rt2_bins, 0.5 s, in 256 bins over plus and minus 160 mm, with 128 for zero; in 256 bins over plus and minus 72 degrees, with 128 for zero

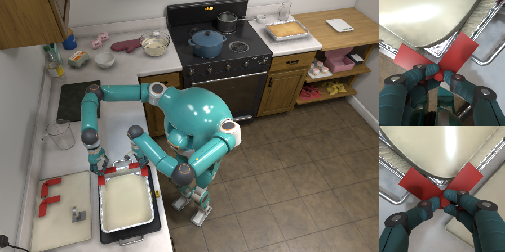R 505 -204 1009, 7 10 -99, 99 10 8, 3, tips 0 -10 144, 12 10 146, -12 9 146. L 348 -87 1004, 3 -1 -100, -11 -99 0, 3, tips 0 9 146, 12 -12 146, -12 -9 146. Base. Camera 820 595 2187, -52 -41 -75, -62 79 0

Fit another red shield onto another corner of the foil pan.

0 127 129 121 128 128 128 255 128 128 128 128 127 127 128 128 128 129 128 120 128 128 128 255 128 127 127 128 129 127 128 129 127 128 128 128
